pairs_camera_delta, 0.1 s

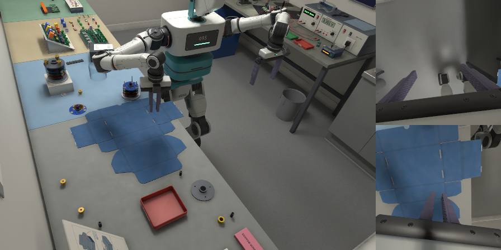R -156 -76 1260, -12 73 68, 96 -9 26, 19. L 376 -231 1362, -12 73 68, -86 27 -44, 128. Base. Camera 948, 11 -73 -68

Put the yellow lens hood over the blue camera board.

R: position x=+0 y=+0 z=+0 rotation rx=-0.1 ry=+0.1 rz=+0.0 | L: position x=+0 y=+0 z=+0 | base forward=+64 left=+0 turn_left=+0.0
